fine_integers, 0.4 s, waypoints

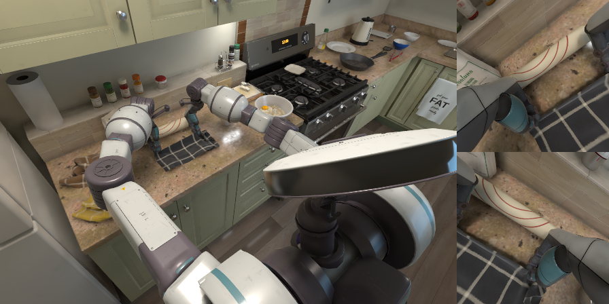R 908 -197 955, -47 0 -88, 88 0 -47, 0, tips 20 47 153, 31 61 154, 6 62 154. L 905 31 957, -47 0 -88, -88 1 47, 0, tips 19 -49 153, 30 -57 153, 5 -62 154. Base. Camera 32 287 1796, 55 -45 -71, -60 -80 4
90762,-19688,95502,-19438,-19501,4895,0,1996,4655,15349,3095,6102,15447,586,6179,15373,90536,3078,95686,19449,-19565,-4845,0,1896,-4907,15322,3021,-5743,15320,485,-6156,15379,0,0,0

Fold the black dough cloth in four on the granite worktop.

91419,-19665,95045,-19347,-19422,4991,0,2607,8313,13711,2771,3716,14309,683,5146,14804,91263,3142,95204,19329,-19442,-5020,0,2581,-8450,13683,2774,-3742,14254,663,-5109,14826,-15,1,0
